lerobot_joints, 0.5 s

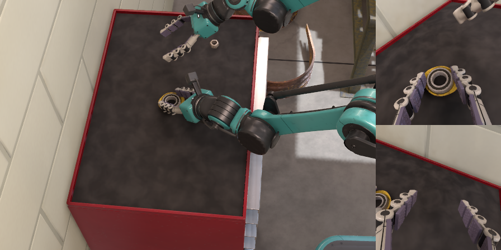R joints 30 58 138 40 52 126, 769 -457 1053, 78 13 -61, 16 -99 0, 81. L joints -31 71 136 17 38 159, 748 -309 994, 58 -56 -60, -70 -72 0, 49. Torso joints 320. Camera 580 635 2356, 8 -53 -84, -100 -6 -5
{"right_j1.pos": 30.0, "right_j2.pos": 57.8, "right_j3.pos": 138.2, "right_j4.pos": 39.8, "right_j5.pos": 51.8, "right_j6.pos": 126.3, "right_grip.pos": 70, "left_j1.pos": -31.2, "left_j2.pos": 70.6, "left_j3.pos": 135.8, "left_j4.pos": 16.7, "left_j5.pos": 38.2, "left_j6.pos": 158.8, "left_grip.pos": 43, "t1.pos": 319.8}

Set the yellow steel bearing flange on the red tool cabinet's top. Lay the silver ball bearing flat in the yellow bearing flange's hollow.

{"right_j1.pos": 30.0, "right_j2.pos": 57.8, "right_j3.pos": 138.2, "right_j4.pos": 39.8, "right_j5.pos": 51.8, "right_j6.pos": 126.3, "right_grip.pos": 70, "left_j1.pos": -31.2, "left_j2.pos": 69.4, "left_j3.pos": 135.3, "left_j4.pos": 16.7, "left_j5.pos": 38.2, "left_j6.pos": 158.8, "left_grip.pos": 67, "t1.pos": 319.8}
